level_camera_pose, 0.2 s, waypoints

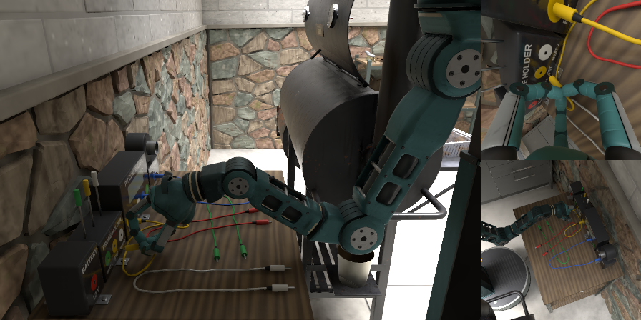R -205 435 632, -61 78 -13, 79 59 -19, 0, tips 0 -5 135, 9 5 138, -9 5 138. Base. Camera 1354, -1 37 93, 100 2 0
R449609408439578487579559481000t500500500i500500500m500500500 B500500500

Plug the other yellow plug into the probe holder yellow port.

R449609408437577487577560481026t500520481i470482463m530483464
